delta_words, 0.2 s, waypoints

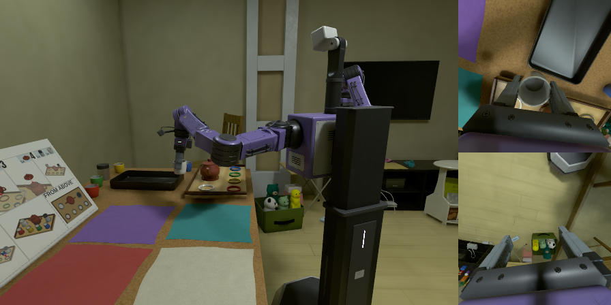R 739 151 1653, 0 100 0, -94 0 -35, 94. L -219 294 1077, -14 99 0, -8 -1 100, 57. Base. Camera 410, 0 22 98, 100 1 0

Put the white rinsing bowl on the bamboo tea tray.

R right 1 L right 82 down 5 near 34 ccw 21 close 5 B500500500
